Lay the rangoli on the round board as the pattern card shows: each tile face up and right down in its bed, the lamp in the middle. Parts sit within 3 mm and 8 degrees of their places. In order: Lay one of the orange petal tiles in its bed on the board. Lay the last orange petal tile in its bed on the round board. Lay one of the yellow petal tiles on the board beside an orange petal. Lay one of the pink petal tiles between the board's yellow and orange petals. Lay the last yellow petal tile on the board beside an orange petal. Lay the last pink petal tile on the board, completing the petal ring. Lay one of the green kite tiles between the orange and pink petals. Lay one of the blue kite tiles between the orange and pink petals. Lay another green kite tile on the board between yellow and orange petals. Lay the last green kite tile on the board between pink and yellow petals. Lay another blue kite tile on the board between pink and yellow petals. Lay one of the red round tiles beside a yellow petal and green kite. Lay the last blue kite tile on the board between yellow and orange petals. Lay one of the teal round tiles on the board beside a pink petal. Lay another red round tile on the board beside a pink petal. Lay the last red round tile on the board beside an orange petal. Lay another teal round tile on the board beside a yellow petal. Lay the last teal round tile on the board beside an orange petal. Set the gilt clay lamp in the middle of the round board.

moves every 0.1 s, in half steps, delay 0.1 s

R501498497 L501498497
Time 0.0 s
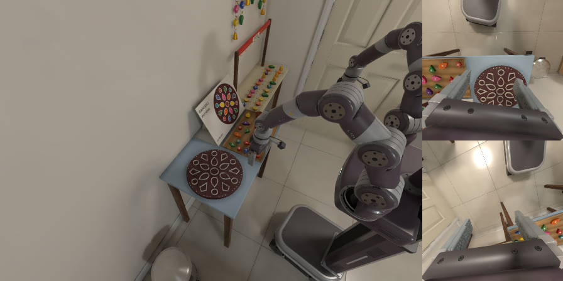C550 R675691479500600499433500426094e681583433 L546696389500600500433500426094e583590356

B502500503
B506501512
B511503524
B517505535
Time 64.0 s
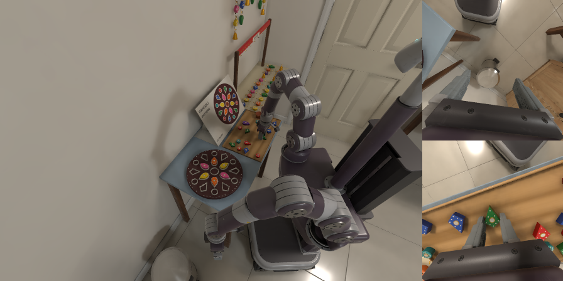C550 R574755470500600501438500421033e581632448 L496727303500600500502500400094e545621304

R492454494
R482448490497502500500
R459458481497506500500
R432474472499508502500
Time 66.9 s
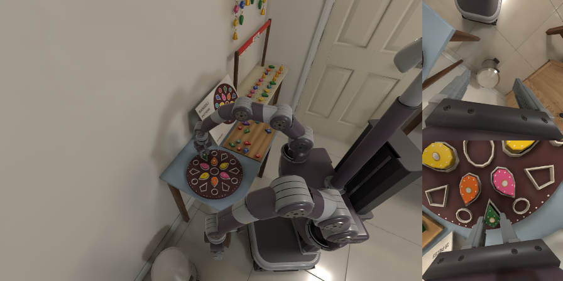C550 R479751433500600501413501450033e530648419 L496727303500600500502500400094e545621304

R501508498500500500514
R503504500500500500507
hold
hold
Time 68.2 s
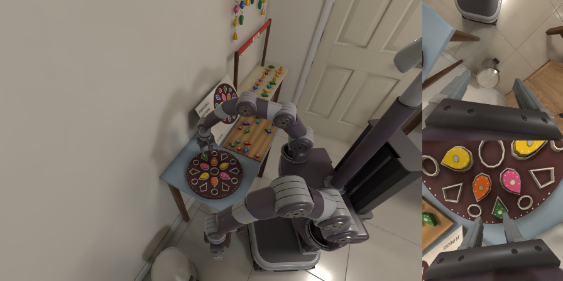C550 R485744436499600501414500449044e535640420 L496727303500600500502500400094e545621304

R611498548501488498500
R617498551501488498500
R618498549500488497500
R618498549500488497500
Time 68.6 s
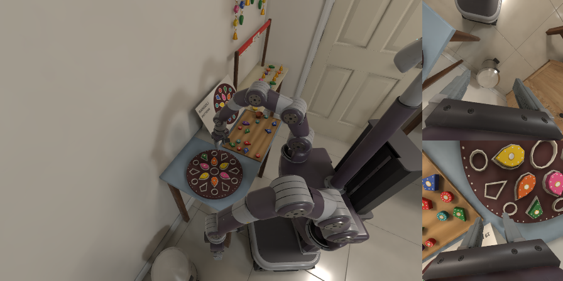C550 R507743446499600501419500442044e547631426 L496727303500600500502500400094e545621304

R615500549501488498500
R617500551501488498500
R617500551500488497500
R617498551500488497500
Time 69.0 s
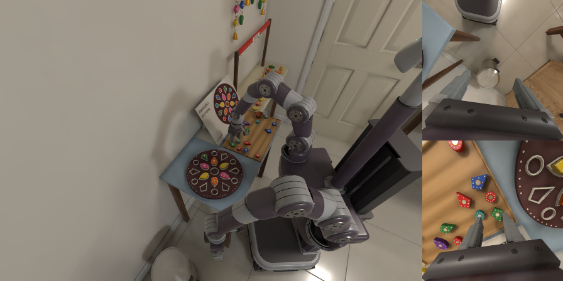C550 R532743457499600500425499434044e560626433 L496727303500600500502500400094e545621304

R619498551503488497500
R619498551503488497500
R618500549501490498500
R618504549500490497500
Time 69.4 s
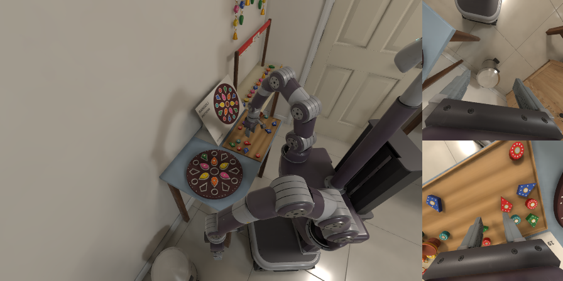C550 R556743468499600500431499428044e574624439 L496727303500600500502500400094e545621304

R617510551501488496500
R605516546503488497500
R594522537503490497500
R566520527
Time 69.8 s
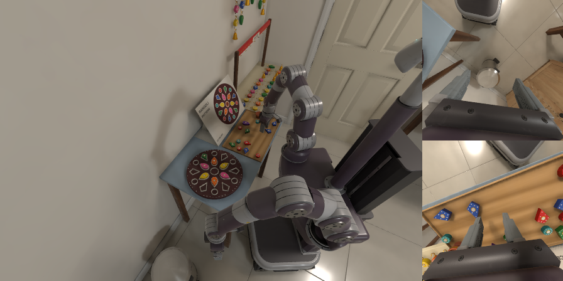C550 R579745478499600500437499422044e587626447 L496727303500600500502500400094e545621304

R541516516500498497500
R520508507501498498500
R507502501
R503498500501500498500
